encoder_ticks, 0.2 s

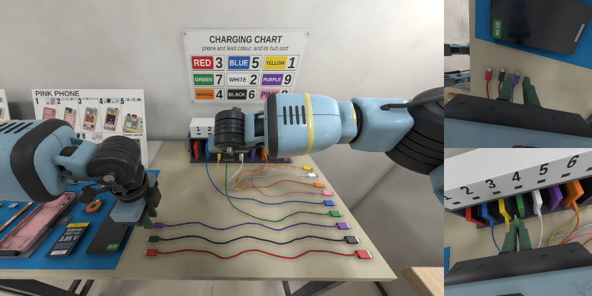R joints 135 14 -105 95 -117 73 -92, 622 -20 104, 64 -1 -77, -1 -100 1, 7. L joints 140 46 -113 125 -82 76 -14, 416 191 37, -1 0 -100, 100 2 -1, 21. Torso joints 361. Base. Head 0 37. Camera 217 0 426, 80 0 -61, 0 -100 0
3587,2210,856,3125,716,2883,1001,7,3646,2570,765,3467,1110,2910,1890,21,361,0,0,2048,2048,2472

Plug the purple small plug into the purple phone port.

3560,2217,838,3125,685,2863,1011,0,3623,2568,755,3468,1082,2896,1890,21,361,0,0,2048,2048,2472
